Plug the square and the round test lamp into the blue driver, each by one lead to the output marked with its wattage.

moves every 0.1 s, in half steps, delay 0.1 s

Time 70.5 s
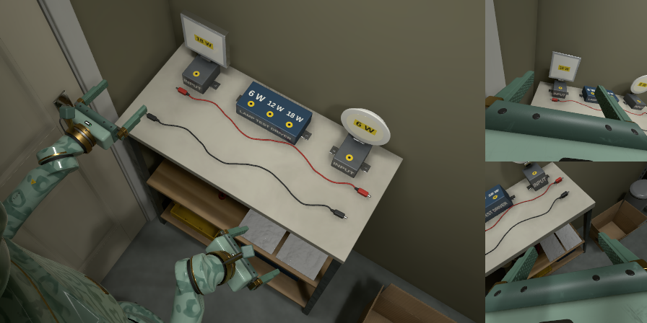C564 R504796339561567541556500417110e453776248 L426765425559506580581499441110e345776328

B516496504
B521494505
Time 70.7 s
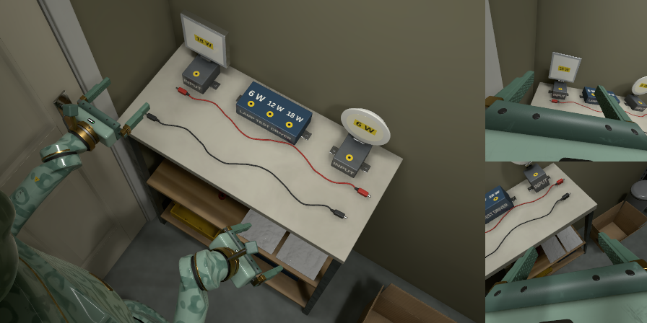C564 R506796342561568542556500417110e455776250 L428765427559506581581499441110e347776330

B525493506
B528492506
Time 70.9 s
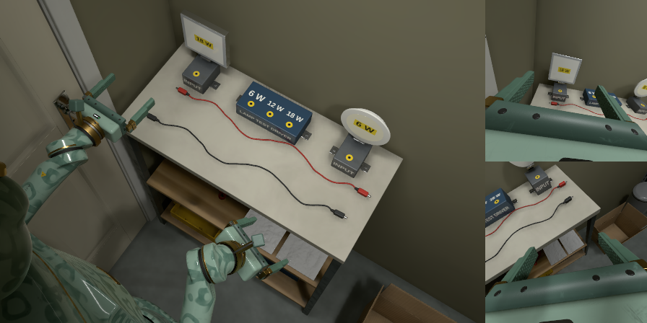C564 R510796346561567542557500418110e459776253 L431765430558506581581499442110e350776332

B531492507
B533491508
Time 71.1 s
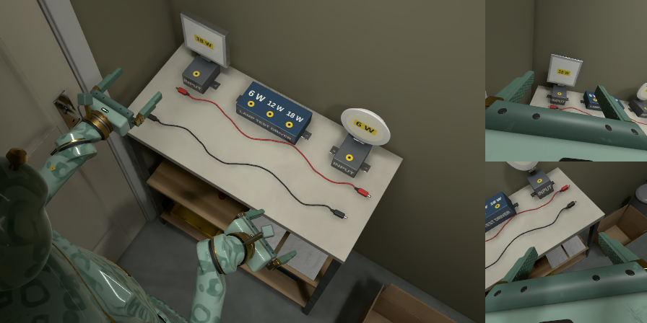C564 R515796351560568543558500418110e465776258 L435765435557506582582499443110e355776335

B534491508
R500500500 B535490508
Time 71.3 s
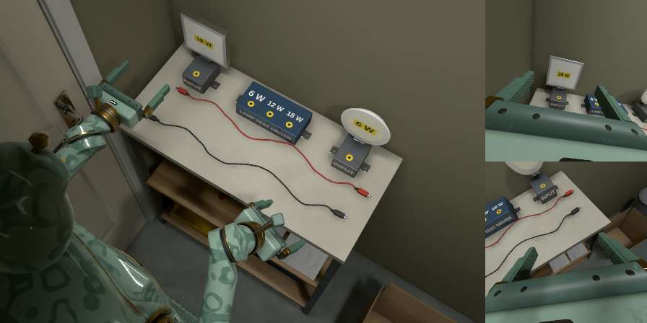C564 R520796357560568543559500419110e471776263 L439765440556506582583499444110e361776339

B535490508
B534491508
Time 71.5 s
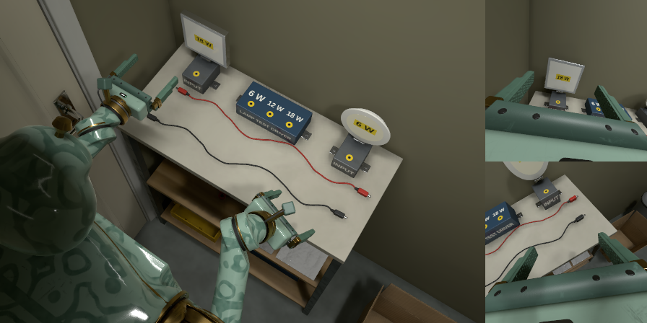C564 R525796363559568544560500420110e478776269 L444765445555506583583499445110e366776344

B532492508
B530492508
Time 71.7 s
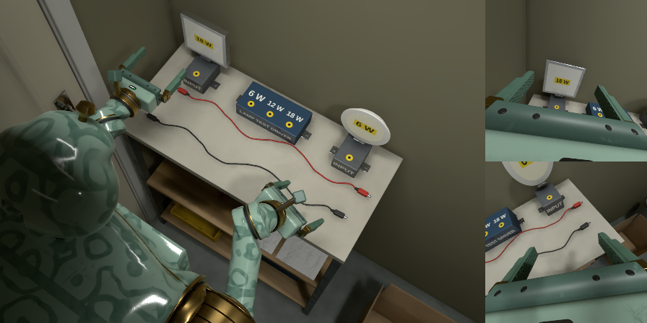C564 R531796370558568545561500421110e484776274 L448765451554506584584499446110e372776348

B527493507
B523493505
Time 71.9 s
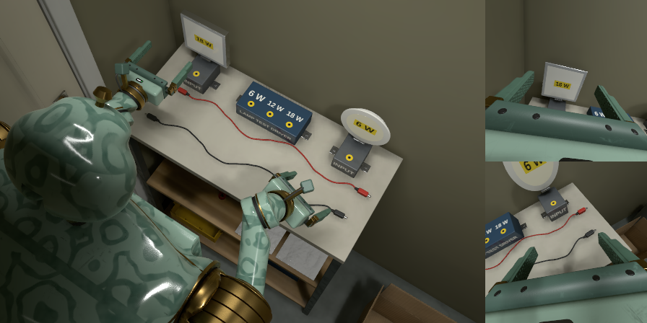C564 R535796375558568546562500421110e490776280 L451765455553506584585499447110e377776352

B519494504
B515496504
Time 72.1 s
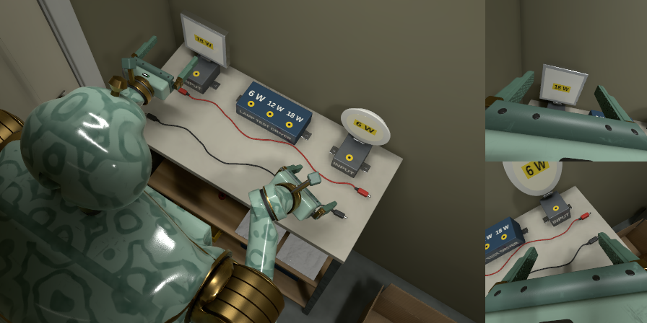C564 R538796379558568546562500422110e494776284 L454765459553506585585499447110e381776355

B511498503
B506499501
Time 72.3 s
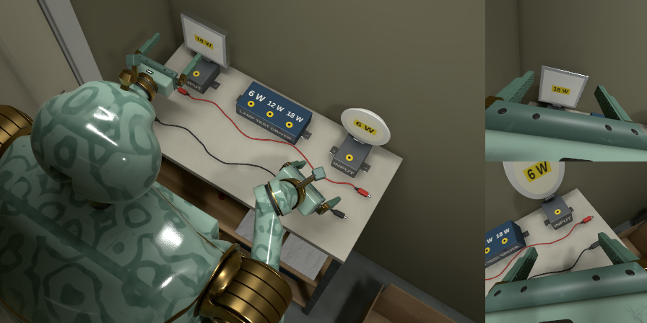C564 R540796382557568546563500422110e497776286 L456765461552506585585499448110e383776357

hold
hold
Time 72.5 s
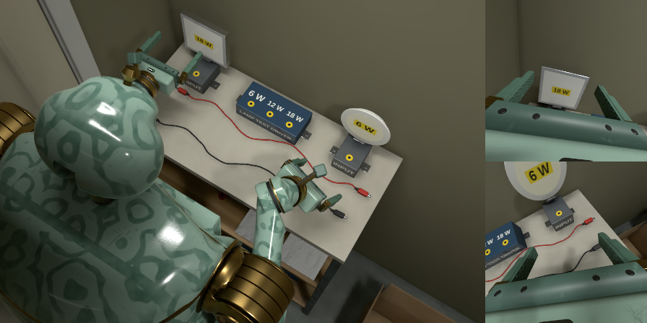C564 R541796383557568546563500422110e499776288 L456765462552506585585499448110e384776358

hold
hold
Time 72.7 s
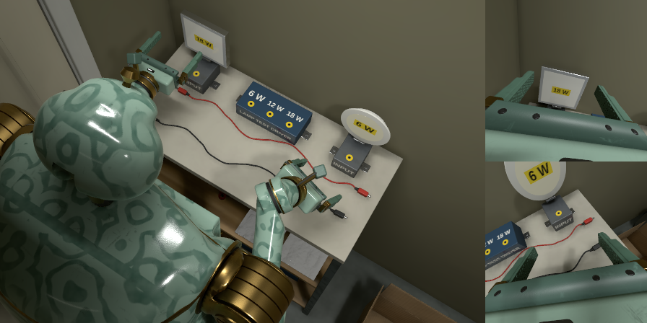C564 R541796382557568546563500422110e498776288 L456765461552506585585499448110e384776358

hold
L502502499
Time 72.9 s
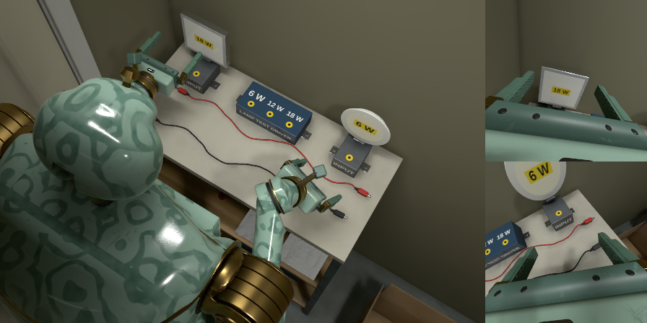C564 R541796383557568546563500422110e498776288 L456765461552506585585499448110e384776358

L504510495494500501500
L510526489483500503500e501500502
